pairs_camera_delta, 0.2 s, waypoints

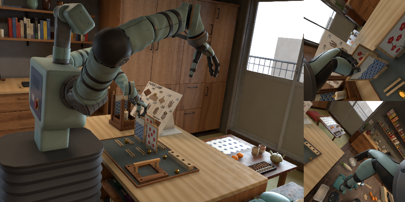R 170 -91 904, -8 96 27, 85 -8 53, 81, tips 13 -10 103, 18 89 104, 3 89 105. L -66 87 1555, -17 90 41, -85 8 -53, 1, tips 13 -34 104, 18 -47 104, 4 -47 103. Base. Camera 664, 8 -96 -27

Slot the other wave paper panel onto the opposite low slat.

R: position x=-1 y=+0 z=+0 rotation rx=-0.1 ry=-0.2 rz=+0.2 | L: position x=+2 y=-19 z=-5 grip=-1 thumb thumb_x=+0 thumb_y=-11 thumb_z=-4 index index_x=+0 index_y=+5 index_z=-2 middle middle_x=+0 middle_y=+5 middle_z=-3 | base forward=+0 left=+0 turn_left=+0.0
